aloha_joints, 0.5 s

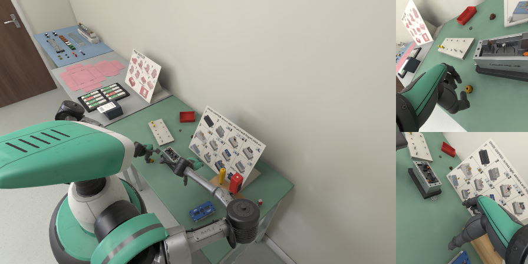R joints 87 23 -105 114 -139 63 -103, 394 72 134, 0 0 -100, 88 48 0, 96, tips 15 -12 123, 21 106 124, 4 106 125, -13 107 122, -28 104 102. L joints 83 84 -126 129 18 -71 119, 325 366 34, 0 0 -100, -70 -71 0, 12, tips 17 -27 105, 18 -65 107, 6 -43 73, -10 -40 65, -22 -39 59. Torso joints 370. Base. Camera 26 -442 1036, 45 55 -70, 77 -64 -1
[1.442, 1.463, -2.202, 2.255, 0.320, -1.236, 2.069, 0.13, 0.017, -0.027, 0.105, 0.018, -0.065, 0.107, 0.006, -0.043, 0.073, -0.010, -0.040, 0.065, -0.022, -0.039, 0.059, 1.510, 0.407, -1.839, 1.988, -2.422, 1.104, -1.789, 1.00, 0.015, -0.012, 0.123, 0.021, 0.106, 0.124, 0.004, 0.106, 0.125, -0.013, 0.107, 0.122, -0.028, 0.104, 0.102, 0.370, 0.000, 0.000, 0.000]

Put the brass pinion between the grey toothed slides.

[1.421, 1.436, -2.208, 2.227, 0.304, -1.223, 2.101, 0.16, 0.017, -0.025, 0.107, 0.018, -0.068, 0.107, 0.006, -0.043, 0.075, -0.010, -0.040, 0.065, -0.021, -0.039, 0.059, 1.510, 0.407, -1.839, 1.987, -2.422, 1.104, -1.790, 1.00, 0.015, -0.012, 0.123, 0.021, 0.106, 0.124, 0.004, 0.106, 0.125, -0.013, 0.107, 0.122, -0.028, 0.104, 0.102, 0.370, 0.000, 0.000, 0.000]
